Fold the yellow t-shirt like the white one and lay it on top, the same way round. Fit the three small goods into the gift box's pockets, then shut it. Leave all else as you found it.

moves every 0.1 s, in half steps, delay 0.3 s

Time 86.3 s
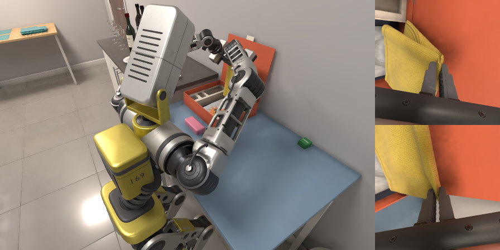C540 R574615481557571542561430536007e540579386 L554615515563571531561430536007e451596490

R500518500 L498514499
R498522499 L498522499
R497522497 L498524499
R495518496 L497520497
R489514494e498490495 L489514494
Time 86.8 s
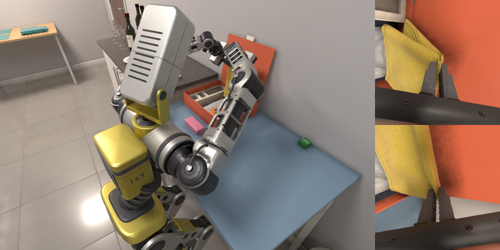C540 R575619481557570542561429536007e541580386 L555618515564571531561429536007e450598490

R482510490 L482510491
R476506485499500502500 L475508487499500502500
R472506482 L472506482
R472508484499500504500 L472506482499500502500e473496503
R476508485 L474508484499500502500e478496503
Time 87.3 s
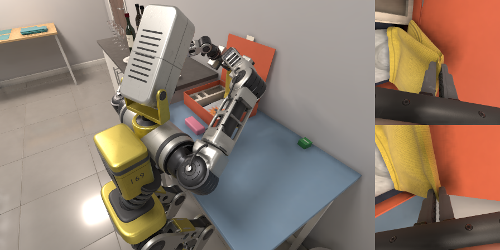C540 R571622479557571542561429536007e541577384 L551622513563571531561430537007e446600492

R477508486497500501500 L477508486497500503500e476498502
R477508486497500501500 L477510488
R477508488497500503500 L477510488499500504500
R479508486499500504500 L479510488499500504500
R479510486499502504500 L479508486499500504500
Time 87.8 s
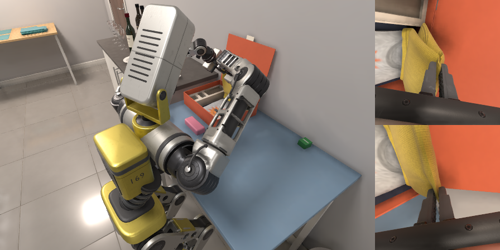C540 R564625475556572541562431537007e541574381 L544624509562573530562431538007e439599492

R479510488497500503500 L479508486497500503500
R480508491497500503500 L481508489497502503500
R484508490499500504500 L484508490
R488506492499500504500 L487506493499500504500
R489504494 L489504494
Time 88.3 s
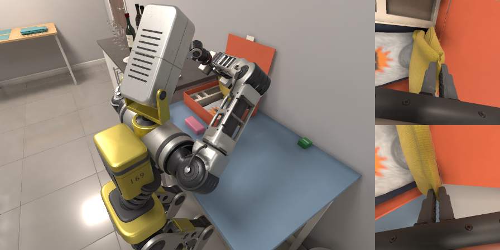C540 R559627472553575540564434538007e541572380 L538627505560575528565434539007e435600493

R493502495 L493504495
R495502496 L495502496
hold
hold
hold
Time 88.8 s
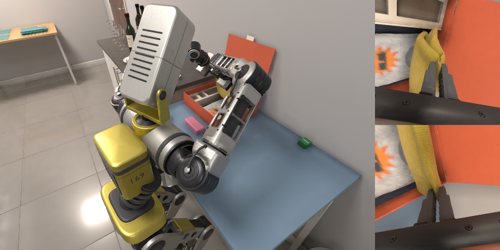C540 R556628470552576539565435539007e541571379 L536628504559576527566435539007e433601493

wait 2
R501500498499500502500
R501500496 L501500496
R501500492497500501500 L503500492
R501500490 L501500490497500501500
R500500487 L500500487
R499500485499500502500 L501500485499500502500
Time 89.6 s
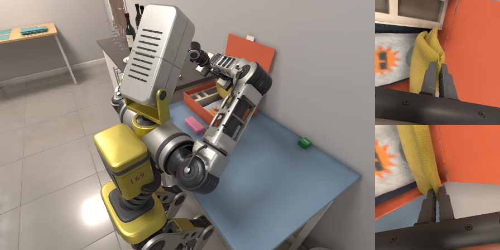C540 R556628469551577538566436539007e542571378 L536628503559576527566435539007e433601493

R499500485 L499500485
R499500485499500504500 L496500486499500502500
R494500487 L494500487499502504500
R491500488497500503500 L493500489497502503500
R490502492497500503500 L490502492497500503500
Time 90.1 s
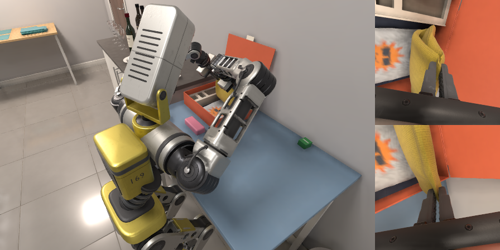C540 R556628465550578538567438540007e544570375 L536628499557578527567437540007e434600493

R489506494499500504500 L487506493496500505500
R486512491498502506500 L486510493498500506500
R484516490495502507500 L484516492498500506500
R482520491495500507500 L482522491495500507500
R480524491495498507500 L482524490495500509500
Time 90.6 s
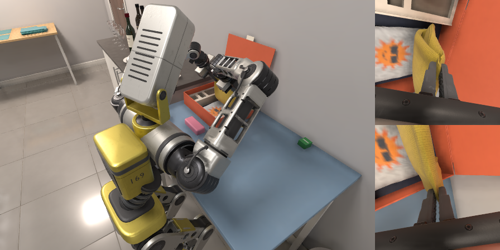C540 R553630463547580536569441541007e544569375 L533629497554580524569441541007e433600493

R482524490495500507500 L482524490495500509500
R484522490495500507500 L482522490495500507500
R484520492495500507500 L486520493496500505500
R487516493498500506500 L487516495498500506500
R491512495499500504500 L491512497499500504500
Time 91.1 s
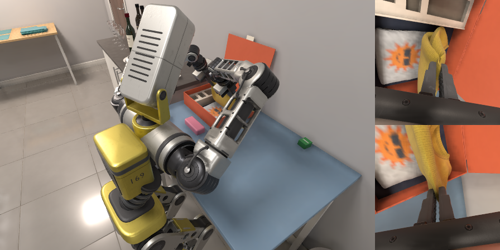C540 R549635460542585533573447544007e545571375 L528635494549585521573447543007e431602493

R494506498 L495508496
R496504499499500502500 L499504497499500502500
hold
hold
hold
